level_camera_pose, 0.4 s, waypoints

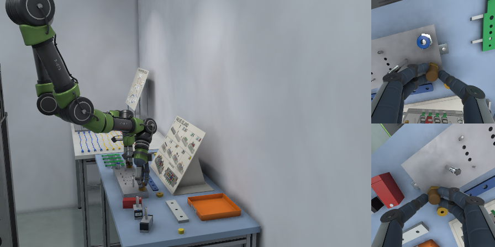R -184 592 1584, 0 100 0, 20 0 98, 15, tips 0 -16 144, 12 17 146, -12 15 146. L -277 592 1891, 0 100 0, 2 0 100, 15, tips 0 17 145, 12 -17 147, -12 -15 147. Base. Camera 1453, 0 21 98, 100 0 0
R454648646500600500520500598015t500500500i500500500m500500500 L431648723500600500502500600015t500500500i500500500m500500500 B500500500

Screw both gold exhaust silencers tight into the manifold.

R454648646500600501430500571022t500497500i500503500m500503500 L431648723500600500513500599000t500471484i500525489m500523489
